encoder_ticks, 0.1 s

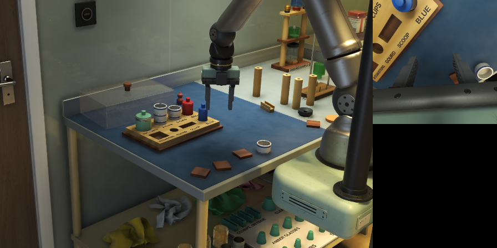R joints -6 26 -7 115 8 42 35, 490 9 110, -3 3 -100, -66 -75 0, 57. Torso joints 474. Camera -627 1219 738, 66 -64 -39, -68 -73 3
1975,2340,1964,3354,2133,2524,2449,57,474

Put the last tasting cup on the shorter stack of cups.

1997,2293,1968,3455,2139,2481,2408,57,474
